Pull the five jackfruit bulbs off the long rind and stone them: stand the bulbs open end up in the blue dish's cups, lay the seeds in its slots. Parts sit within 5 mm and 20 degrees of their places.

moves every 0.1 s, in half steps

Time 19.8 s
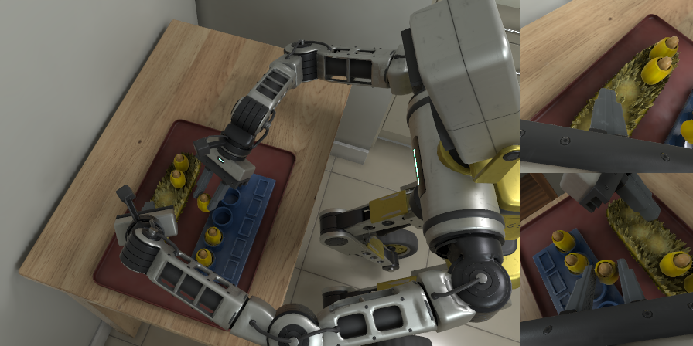C561 R480723347455575452427499568030e533709434 L448729349485569570598500521000e520698278

R545508483500506498500
R523504491
R507502495498502500500
hold
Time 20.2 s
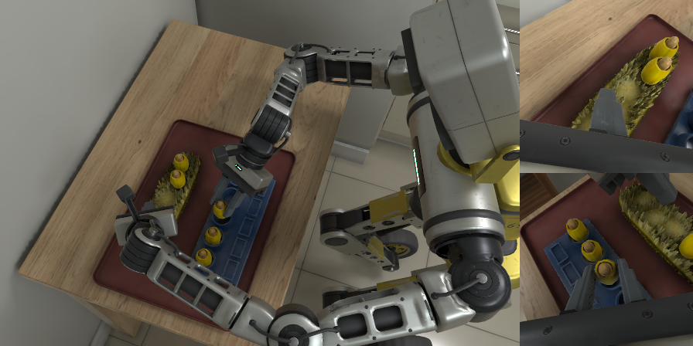C561 R486724345454576454429500571030e533710433 L448729349485569570598500521000e520698278

R500500502500500500500
R500502502
R500514500
R498526500
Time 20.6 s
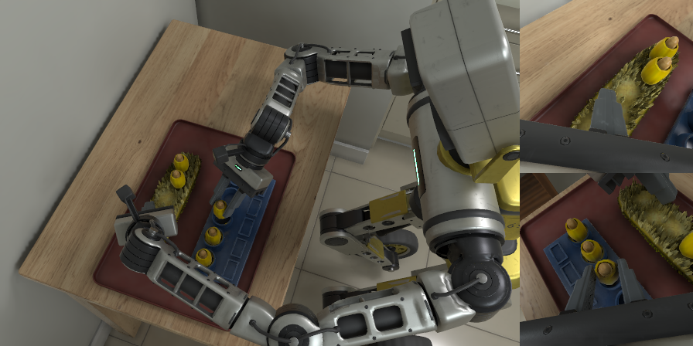C561 R486725345454576454429500571030e534711433 L448729349485569570598500521000e520698278

R500530500
R500526500
R500520500
R500514500500500500514
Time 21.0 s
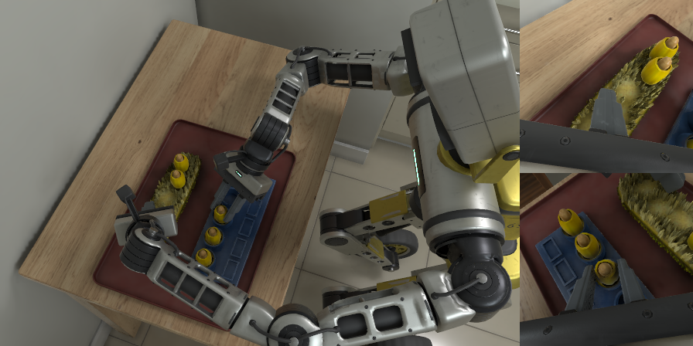C561 R486731345454576454429500571030e535714434 L448729349485569570598500521000e520698278

hold
hold
hold
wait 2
R500484500
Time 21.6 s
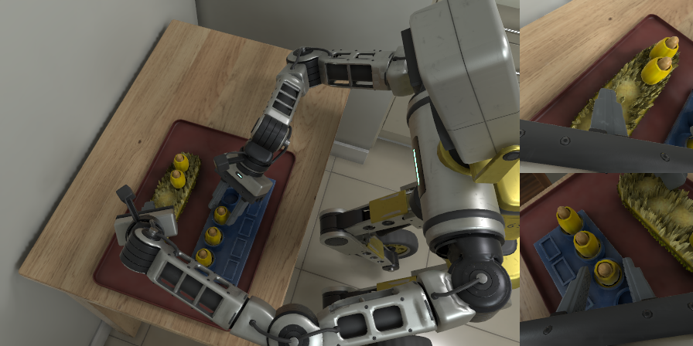C561 R486731345454576454429500571044e535714434 L448729349485569570598500521000e520698278

R498464500
R498440500 L500494500
R495430503500498498500 L502486500
R480444516502496498500 L503476503
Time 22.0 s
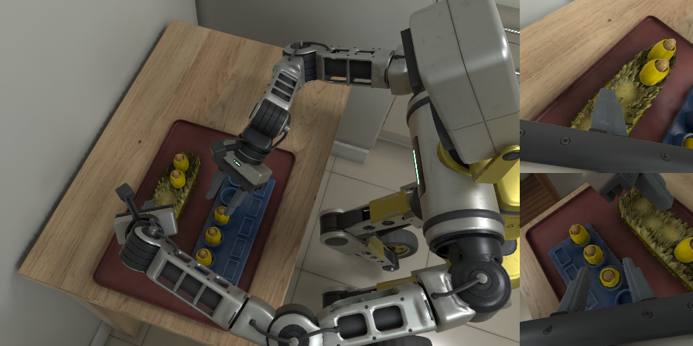C561 R485718345454576454429500570044e532708433 L449727350485570570598500521000e520697278

R460470532502492498500 L509474504
R441490547503488497500 L532484515
R429498554505486495500 L554494524
R424500557505486495500 L560500525
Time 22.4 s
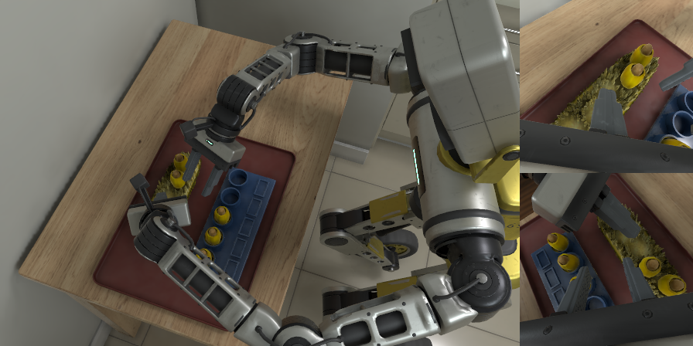C561 R472716356461579452423500563044e532703435 L457724353485570570598500521000e522697273

R428500556505486497500 L549500521
R446500543502488498500 L528500514
R463502529502492498500
R481500514
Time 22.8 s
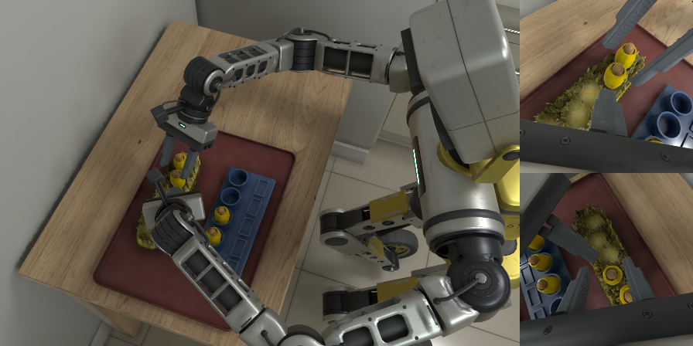C561 R461716364467581451418501557044e530700434 L462724356485570570598500521000e523699269

hold
R500500500
hold
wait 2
R500520500 L500510500
